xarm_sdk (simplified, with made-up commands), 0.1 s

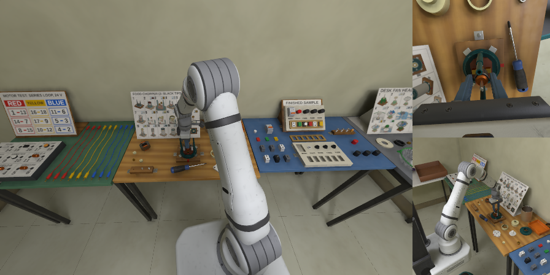R 578 118 96, 0 0 -100, -98 17 0, 34. Base. Camera 4 133 710, 69 -15 -71, -21 -98 0
arm.set_servo_cartesian([577.8, 117.8, 96.4, -179.9, 0.0, -100.0])
arm.set_gripper_position(264)
base.move(0.0, 0.0, 0.0)

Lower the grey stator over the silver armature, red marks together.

arm.set_servo_cartesian([578.0, 117.8, 133.1, -180.0, 0.1, -100.1])
